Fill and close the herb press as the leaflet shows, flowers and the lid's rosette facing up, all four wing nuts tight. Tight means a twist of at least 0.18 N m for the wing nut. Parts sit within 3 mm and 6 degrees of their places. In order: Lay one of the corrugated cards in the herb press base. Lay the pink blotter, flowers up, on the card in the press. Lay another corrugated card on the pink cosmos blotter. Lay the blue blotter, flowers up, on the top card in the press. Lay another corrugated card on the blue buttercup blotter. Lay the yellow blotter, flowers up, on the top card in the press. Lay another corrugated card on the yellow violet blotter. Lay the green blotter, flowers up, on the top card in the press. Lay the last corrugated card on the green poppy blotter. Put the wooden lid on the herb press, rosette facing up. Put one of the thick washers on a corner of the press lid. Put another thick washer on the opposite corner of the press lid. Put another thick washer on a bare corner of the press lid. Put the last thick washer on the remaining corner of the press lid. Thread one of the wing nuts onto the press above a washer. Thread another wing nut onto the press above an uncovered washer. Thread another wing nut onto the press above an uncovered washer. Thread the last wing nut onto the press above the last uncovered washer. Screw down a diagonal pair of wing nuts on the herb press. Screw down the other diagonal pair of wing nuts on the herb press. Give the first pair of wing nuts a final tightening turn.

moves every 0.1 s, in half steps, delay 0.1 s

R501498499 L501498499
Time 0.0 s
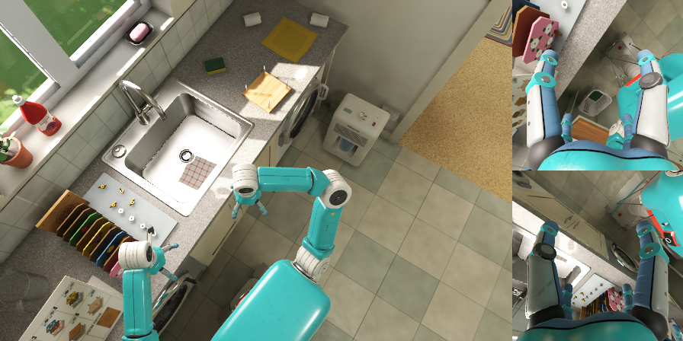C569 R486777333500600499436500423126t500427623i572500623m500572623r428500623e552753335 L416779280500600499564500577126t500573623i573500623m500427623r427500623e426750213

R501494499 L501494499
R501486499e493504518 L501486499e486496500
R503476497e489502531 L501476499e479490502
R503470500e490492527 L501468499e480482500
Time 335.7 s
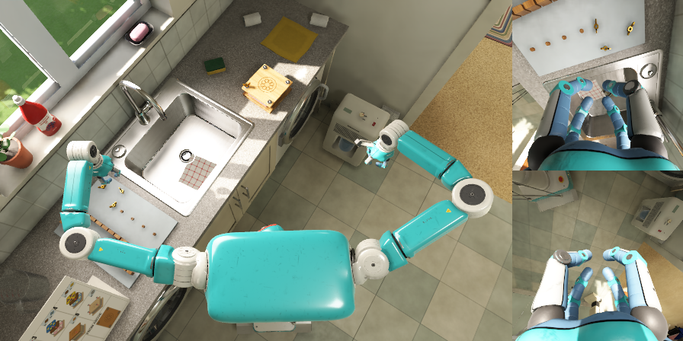C569 R603801379500600500584500554026t500480623i520500623m500520623r480500623e640727320 L354803363500600500400500507025t500519623i519500623m500481623r481500623e364754291

L469608499
L476606489
L484596487
L489574487
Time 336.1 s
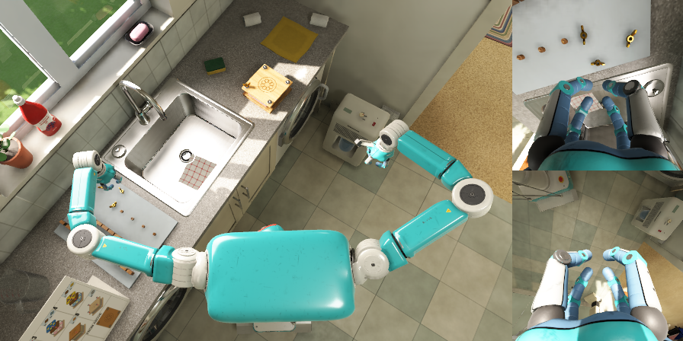C569 R603801379500600500584500554026t500480623i520500623m500520623r480500623e640727320 L346826363500600500400500507025t500519623i519500623m500481623r481500623e364764293

L493548492
L497522494
hold
L501496498
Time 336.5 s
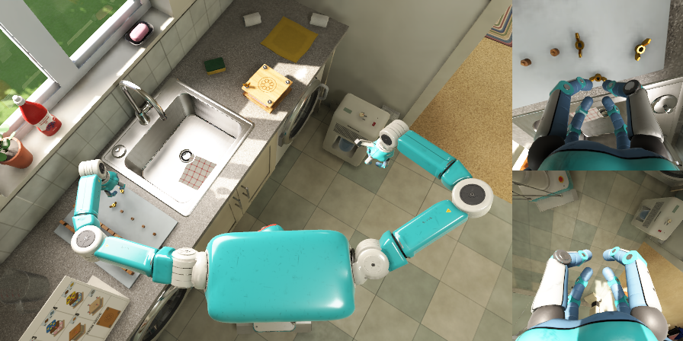C569 R603801379500600500584500554026t500480623i520500623m500520623r480500623e640727320 L344839361500600500400500507025t500519623i519500623m500481623r481500623e364769293

hold
hold
L500498500
hold
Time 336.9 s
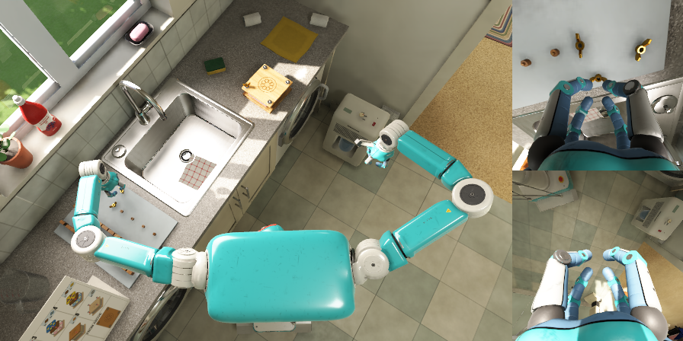C569 R603801379500600500584500554026t500480623i520500623m500520623r480500623e640727320 L345839361500600500400500507025t500519623i519500623m500481623r481500623e364769293

hold
hold
L502514501500502500500
L503530504
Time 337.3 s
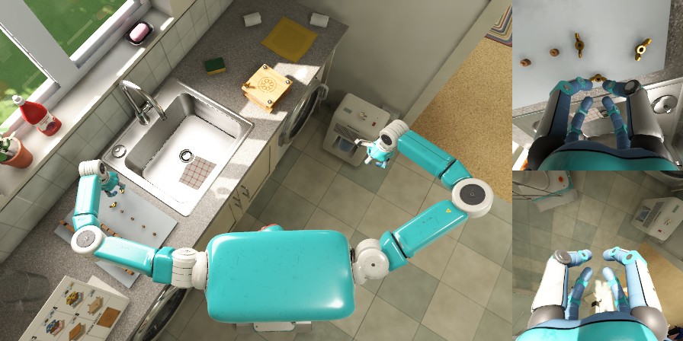C569 R603801379500600500584500554026t500480623i520500623m500520623r480500623e640727320 L345839361500600500400500507025t500519623i519500623m500481623r481500623e364769293

L503544504498502499500
L501550503
L502544501501502498500
L501532498
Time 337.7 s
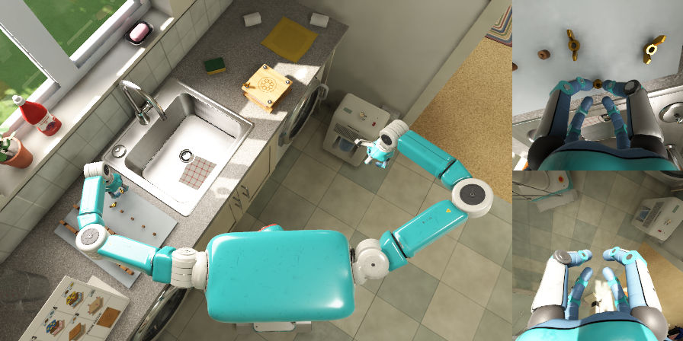C569 R603801379500600500584500554026t500480623i520500623m500520623r480500623e640727320 L345848362500600499400500509025t500519623i519500623m500481623r481500623e365775296

L498516499
hold
hold
hold
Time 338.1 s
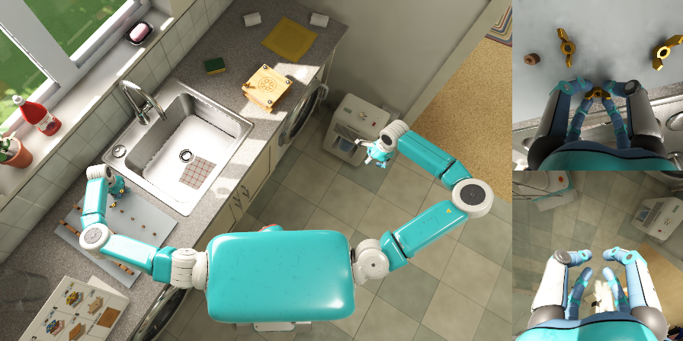C569 R603801379500600500584500554026t500480623i520500623m500520623r480500623e640727320 L345853362501600500400501510025t500519623i519500623m500481623r481500623e366777297

Lt500495500i495500500m500505500r505500500
hold
Lt500495500m500505500
L500500500t500495500i494500500m500506500r505500500
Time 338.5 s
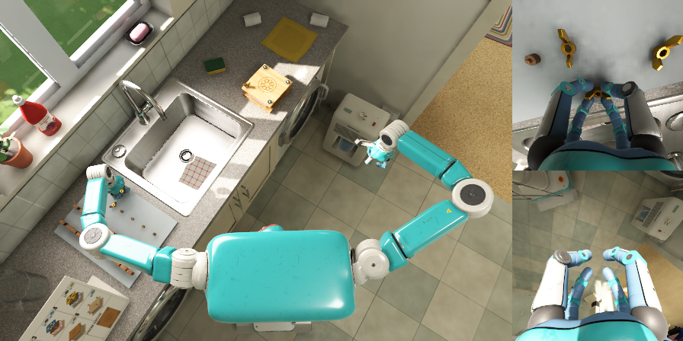C569 R603801379500600500584500554026t500480623i520500623m500520623r480500623e640727320 L345852362501600500400501510017t500515623i517500624m500484623r485500623e366777296

Lt500495500i494500499m500505500r505500500
Lt500495500i493500499m500506500r505500500
Lt500500499i493500499m500501499r501500500
Lt500496498i496500498m500506497r505500498
